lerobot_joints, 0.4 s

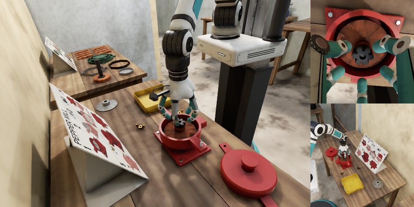R joints -40 35 101 0 44 167, 479 353 135, 0 0 -100, -61 -80 0, 62, tips 0 -39 146, 37 -12 146, 23 31 146, -23 31 146, -37 -12 147. Torso joints 718. Camera 675 816 517, -20 -82 -54, -95 30 -10
{"j1.pos": -40.0, "j2.pos": 35.4, "j3.pos": 100.5, "j4.pos": 0.1, "j5.pos": 44.2, "j6.pos": 167.2, "grip.pos": 39, "thumb_x.pos": 0.0, "thumb_y.pos": -39.4, "thumb_z.pos": 146.3, "index_x.pos": 37.3, "index_y.pos": -12.2, "index_z.pos": 146.4, "middle_x.pos": 23.1, "middle_y.pos": 31.5, "middle_z.pos": 146.5, "ring_x.pos": -23.1, "ring_y.pos": 31.3, "ring_z.pos": 146.4, "little_x.pos": -37.0, "little_y.pos": -12.0, "little_z.pos": 146.7, "t1.pos": 718.1}

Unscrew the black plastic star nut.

{"j1.pos": -39.9, "j2.pos": 38.2, "j3.pos": 100.5, "j4.pos": 0.1, "j5.pos": 41.3, "j6.pos": 167.1, "grip.pos": 39, "thumb_x.pos": 0.0, "thumb_y.pos": -39.4, "thumb_z.pos": 146.3, "index_x.pos": 37.6, "index_y.pos": -12.2, "index_z.pos": 146.5, "middle_x.pos": 23.5, "middle_y.pos": 31.4, "middle_z.pos": 147.0, "ring_x.pos": -22.9, "ring_y.pos": 31.8, "ring_z.pos": 147.1, "little_x.pos": -36.9, "little_y.pos": -11.9, "little_z.pos": 146.8, "t1.pos": 718.1}
